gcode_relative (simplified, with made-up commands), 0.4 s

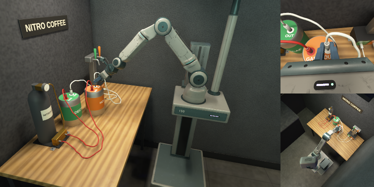R 128 -675 236, 2 -77 -64, -100 -3 0, 14. Base. Camera 1192 -129 738, -87 -19 -45, -23 97 4

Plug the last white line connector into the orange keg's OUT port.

G91 G1 X0.1 Y-0.1 Z-20.6 A0.0 B0.0 C0.0 S0.3
